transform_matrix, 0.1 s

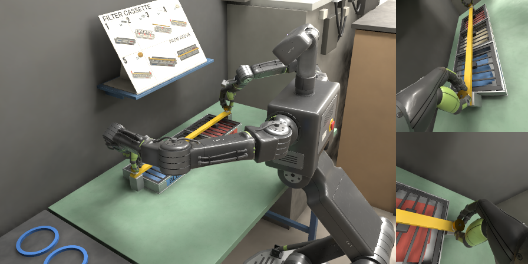R 474 -320 96, 2 0 -100, 91 -42 1, 23, tips 15 29 124, 23 68 125, 6 66 125, -10 43 56, -22 42 51. L 541 298 97, 0 0 -100, -35 94 0, 15, tips 21 -33 123, 23 -59 124, 6 -66 124, -10 -43 56, -22 -42 51. Base. Camera -327 1231 915, 47 -74 -48, -86 -51 -5
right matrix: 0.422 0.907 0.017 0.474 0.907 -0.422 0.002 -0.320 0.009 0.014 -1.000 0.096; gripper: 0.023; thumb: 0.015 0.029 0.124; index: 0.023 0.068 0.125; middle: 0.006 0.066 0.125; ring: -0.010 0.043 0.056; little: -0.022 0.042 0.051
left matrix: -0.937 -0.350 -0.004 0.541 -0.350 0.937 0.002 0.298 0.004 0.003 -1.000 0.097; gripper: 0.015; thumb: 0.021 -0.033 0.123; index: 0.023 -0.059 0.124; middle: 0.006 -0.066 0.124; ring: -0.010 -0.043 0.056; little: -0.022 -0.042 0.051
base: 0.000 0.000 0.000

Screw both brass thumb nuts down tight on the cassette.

right matrix: 0.559 0.829 0.016 0.476 0.829 -0.559 0.000 -0.318 0.009 0.013 -1.000 0.097; gripper: 0.008; thumb: 0.025 0.048 0.117; index: 0.022 0.055 0.121; middle: 0.006 0.059 0.122; ring: -0.011 0.043 0.056; little: -0.021 0.041 0.052
left matrix: -0.979 -0.204 -0.005 0.546 -0.204 0.979 0.003 0.300 0.004 0.004 -1.000 0.098; gripper: 0.000; thumb: 0.009 -0.042 0.119; middle: 0.006 -0.058 0.121; ring: -0.010 -0.042 0.056; little: -0.021 -0.041 0.052
